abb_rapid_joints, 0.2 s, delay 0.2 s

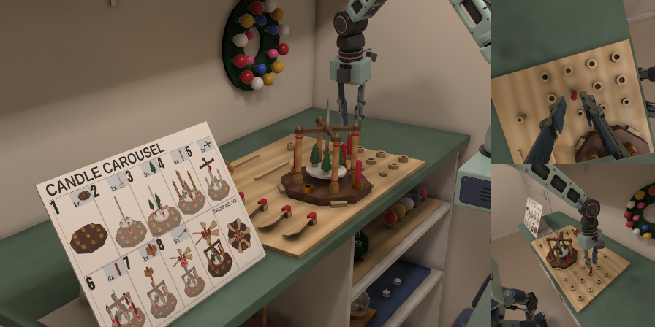R joints 7 35 -16 98 3 45 69, 516 -197 123, 0 -13 -99, -100 1 0, 32. Torso joints 415. Base. Camera -272 1395 649, 55 -76 -35, -81 -59 0
MoveAbsJ [6.5,34.8,-15.7,98.2,2.6,45.3,69.4], vmax, fine, tool0;
g_MoveTo 31.8;
Set_torso [415.3];
Set_base [0.0,0.0,0.0];

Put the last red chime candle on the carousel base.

MoveAbsJ [7.2,37.6,-14.6,99.2,2.6,41.4,69.9], vmax, fine, tool0;
